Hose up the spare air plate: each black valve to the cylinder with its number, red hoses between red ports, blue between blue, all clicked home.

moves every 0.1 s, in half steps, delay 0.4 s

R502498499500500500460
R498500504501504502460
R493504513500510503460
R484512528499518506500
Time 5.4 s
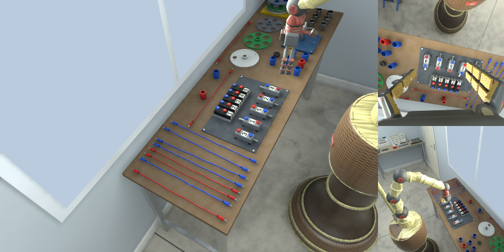C552 R588721500501600500469500405132e654591444

R473520543499526508500
R464528557502536512460
R454534571504546515460
R451538576505552516460
R448540578507554518460
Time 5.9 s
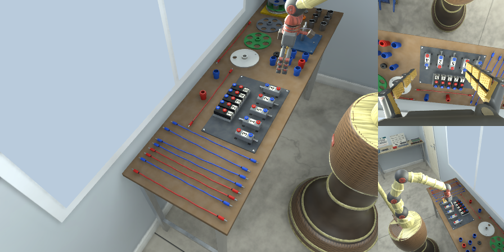C552 R585723504498600500460499408128e652592447

R446542580508554517460
R446542580511554517460
R448542578513556516460
R446540577514556514460
R445540575514556511461
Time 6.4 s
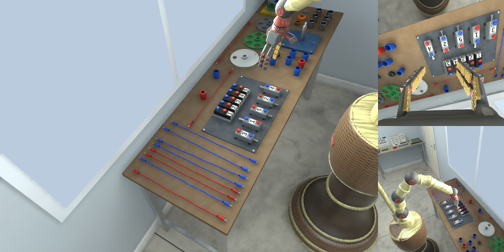C552 R572733524487599507425494434085e642599459

R444540574514556511500
R444540574516556510500
R443540572518554509500
R443540572519554508500
R443540572519556505500
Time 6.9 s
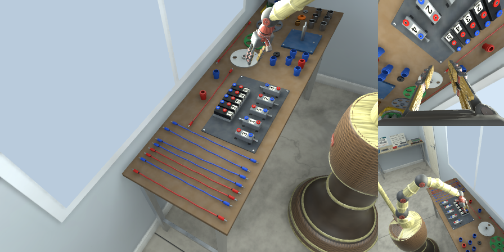C552 R558745545484596524403489478039e630611471

R441538571520556502500
R443536567520552502500
R450540559517546502500
R464552545514536501500
R477556529510524500500
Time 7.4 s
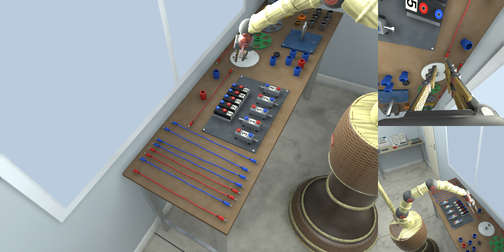C552 R543757565497590543405484526023e613630479

R490548510
R497530503504502502500
R502520496
R502512496
hold
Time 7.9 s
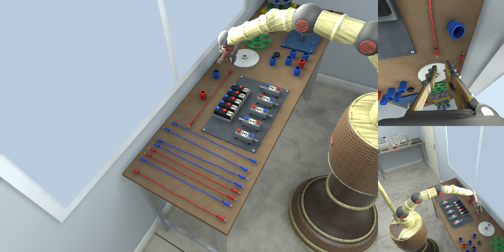C552 R532772579513585550418480554023e597658486

hold
hold
hold
hold
hold
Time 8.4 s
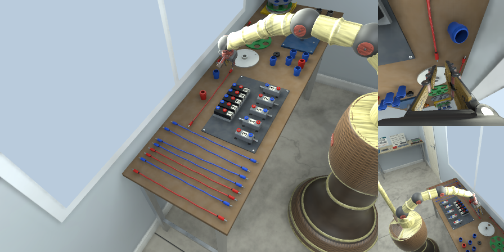C552 R532776578512585551418479554023e596663487

R503494497
R503492495
R503492495
hold
R503494497
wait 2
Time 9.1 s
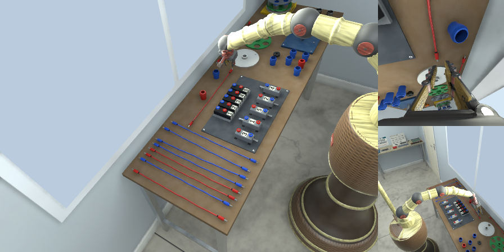C552 R532776578512585551418479554023e596663487

R502506496
R501520494
R501538492
R499546493502498499500
R502544493
R502532496
R503520497
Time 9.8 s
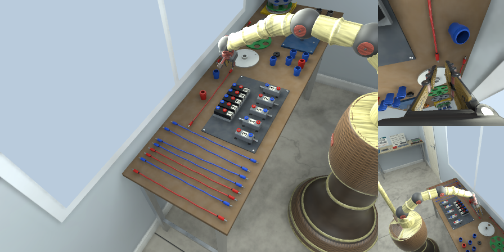C552 R532779578512585551418479554023e595665487

R503512497
R503504497
hold
hold
hold
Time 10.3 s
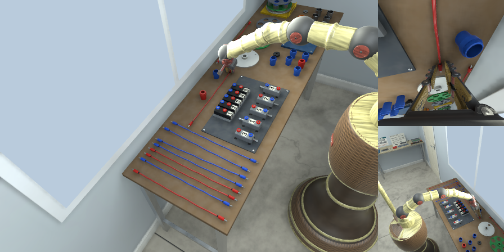C552 R532789577513585552418480553023e594671488

hold
R504498499
R506496501498500501477
hold
hold
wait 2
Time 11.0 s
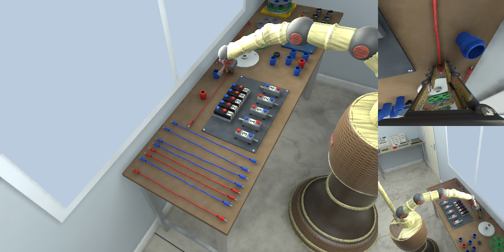C552 R532789577512585552418480553023e594672488

hold
hold
hold
hold
hold
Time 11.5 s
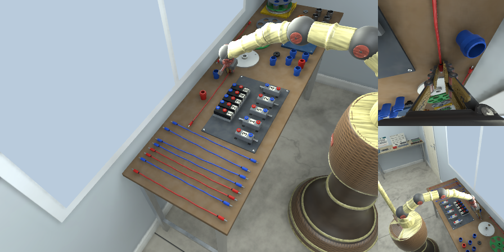C552 R533790578512585551418479553013e594671488

hold
R502486499
R503476497
R502458496
R507442492495498504500
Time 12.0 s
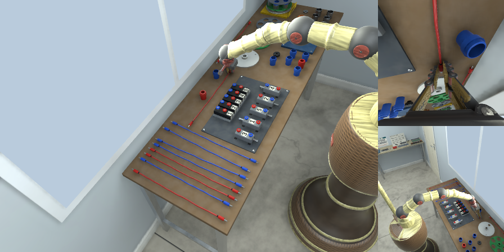C552 R533790578512585551418479553012e594671488

R514426486482496509500
R525418477467494514500
R535418470454492519500
R539422466445490521500
R539426463442490524500
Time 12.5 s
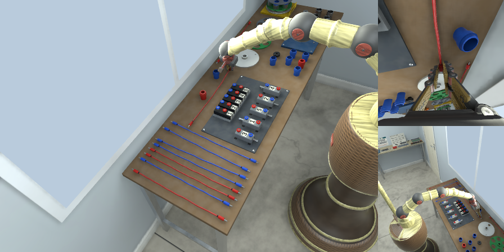C552 R533783577511586551418479553012e596665487

R533426458440492525500
R509428444442492527500
R486430429443492525500
R466442417446494523500
R466456420449494523500
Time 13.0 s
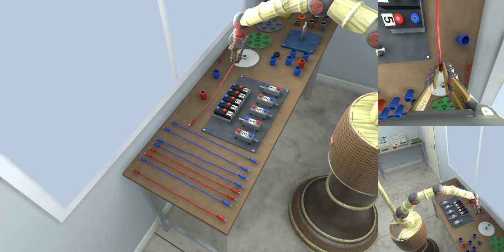C552 R542763570493599514417486554012e611643493

R506480447449496523500
R552498478449498523500
R573514492452498523500
R564526490458498521500
R535538474465500518500
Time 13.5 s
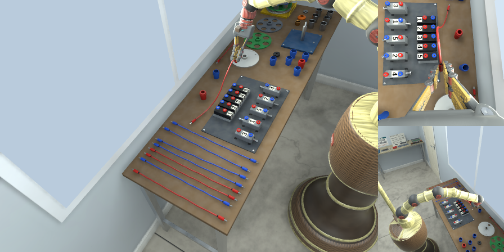C552 R538748552472590467416494554012e618642499

R509546460472500513500
R489548452478500510500
R481544454485500510500
R481536461489500509500
R485526469492500506500
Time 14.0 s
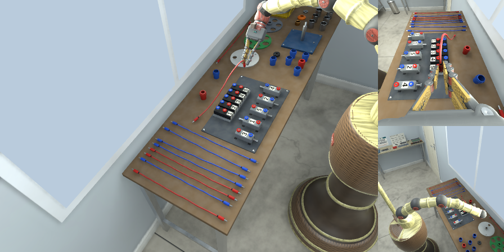C552 R551753548458565437416499554012e626655512

R490518478495500504500
R493510485497500503500
R498504491
hold
hold
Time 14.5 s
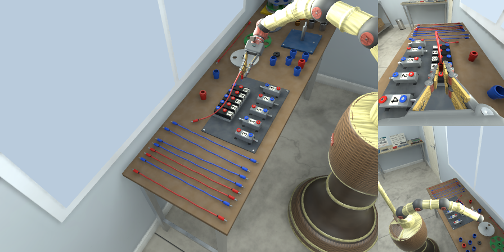C552 R546765538454552428416500554012e623666514

hold
hold
hold
hold
hold
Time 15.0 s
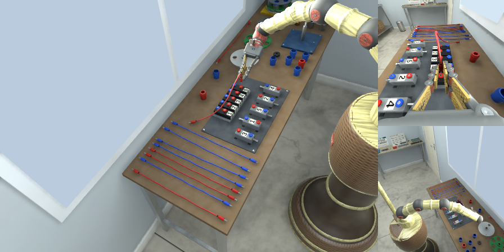C552 R545767536453550427416500554012e622668514

hold
hold
hold
R503502497498500501500
R505510496
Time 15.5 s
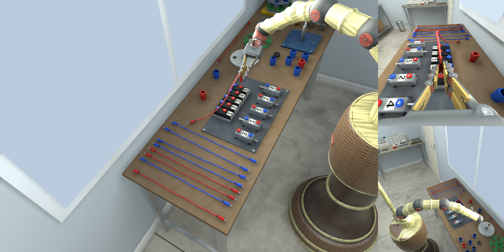C552 R545767536453550427416500554012e622668514

R505514496
R505512496498500501500
R503510495
R501508492
R498506491
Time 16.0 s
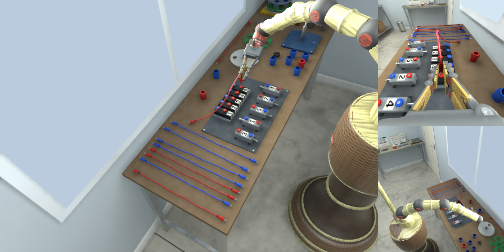C552 R545768536453549427416500554012e622670515

R499506493
R502508496
R502510499
R503512497500502497500
R503518495502502496500
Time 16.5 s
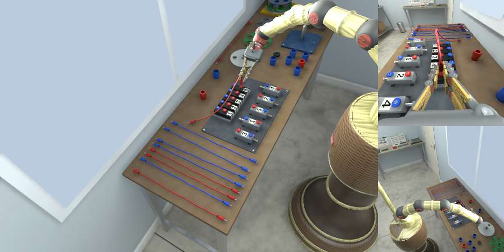C552 R545772535453549426416500554012e622672515

R505530493503500495500
R505536491505500493500
R507542489507500492500
R506546488
hold
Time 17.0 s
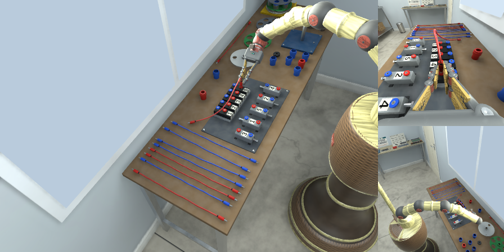C552 R545774535452548427416500555012e622675515

hold
R505526491
R505516493503500495500
R503504495503500497500
R502494496502500499500
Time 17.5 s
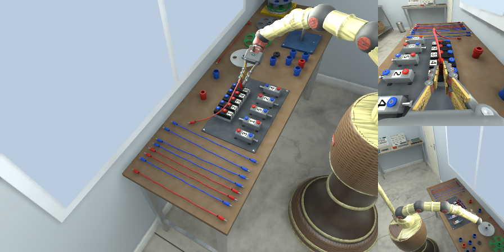C552 R545775535452548427416500554012e621678516

R502490496
hold
hold
R503494497501500502511
R503498497
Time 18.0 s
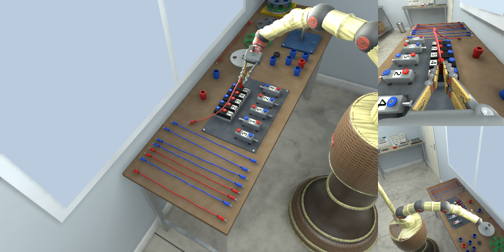C552 R545775535453548426416501554012e621677516

hold
hold
hold
R502496499
R509484508
